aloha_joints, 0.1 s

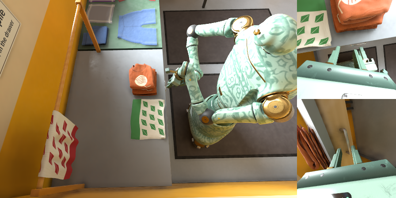R joints 61 37 -115 113 16 -98 56, 438 -169 758, 80 -5 -60, -60 4 -80, 30. L joints 55 -5 -60 93 70 -130 88, 473 -85 912, 36 -11 -93, -43 -90 -6, 40. Torso joints 312. Base. Camera 650 459 1896, -3 -41 -91, -100 8 -1
[0.952, -0.089, -1.048, 1.625, 1.227, -2.274, 1.542, 0.37, 1.070, 0.644, -2.011, 1.965, 0.283, -1.711, 0.973, 0.27, 0.312, 0.000, 0.000, 0.000]

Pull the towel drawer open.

[0.953, -0.142, -1.052, 1.566, 1.185, -2.227, 1.573, 0.38, 1.056, 0.638, -2.024, 1.914, 0.230, -1.680, 0.991, 0.27, 0.312, 0.000, 0.000, 0.000]
